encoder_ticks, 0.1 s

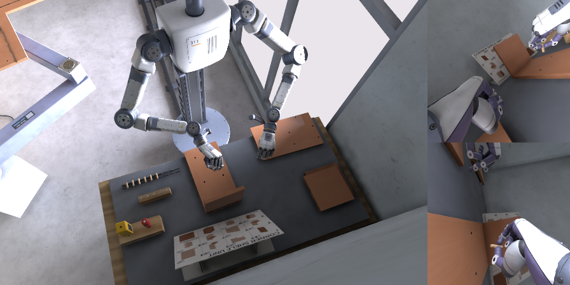R joints 21 41 -57 111 -34 -52 39, 565 -173 104, 69 -35 -64, 69 60 41, 0, tips 17 35 106, 19 54 107, 6 44 69, -10 41 61, -22 40 55. L joints 46 41 -81 90 -33 -10 98, 593 64 67, 37 -41 -83, -67 50 -55, 0, tips 21 -44 81, 18 -48 124, 6 -43 74, -11 -41 66, -22 -39 60. Torso joints 834. Base. Camera 981 -389 1412, -38 20 -90, 45 89 0
2285,2516,1394,3309,1664,1461,2494,0,17,35,106,19,54,107,6,44,69,-10,41,61,-22,40,55,2568,2514,1130,3072,1672,1936,3163,0,21,-44,81,18,-48,124,6,-43,74,-11,-41,66,-22,-39,60,834,0,0,2048

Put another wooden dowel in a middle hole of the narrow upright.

2440,2522,1280,3267,1889,1527,2247,0,17,37,105,19,52,106,6,44,68,-10,41,61,-21,40,55,2567,2514,1131,3072,1672,1937,3163,0,21,-44,81,18,-47,125,6,-44,74,-11,-41,66,-23,-39,60,834,0,0,2048
